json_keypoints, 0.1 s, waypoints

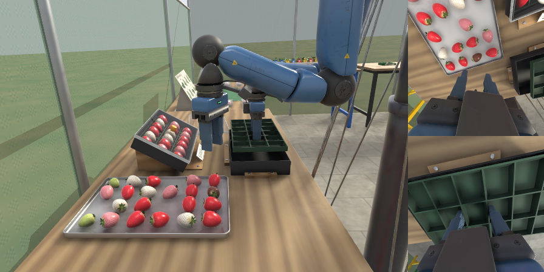R 332 45 85, 0 -1 -100, 50 -87 1, 59. L 304 387 169, 0 0 -100, 0 -100 0, 39. Base. Camera -52 935 421, 54 -77 -34, -83 -55 -5
{"right": {"points": [331.2, 46.5, 204.8, 311.9, 79.3, 84.4, 351.2, 11.3, 85.2]}, "left": {"points": [303.7, 387.0, 289.1, 303.7, 357.1, 169.2, 303.7, 416.6, 169.1]}, "base": [0.0, 0.0, 0.000]}

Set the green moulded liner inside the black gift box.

{"right": {"points": [317.1, 76.5, 199.8, 297.9, 110.6, 80.0, 336.3, 43.8, 79.6]}, "left": {"points": [303.8, 386.7, 289.1, 303.7, 356.9, 169.1, 303.7, 416.4, 169.1]}, "base": [0.1, 0.1, 0.000]}
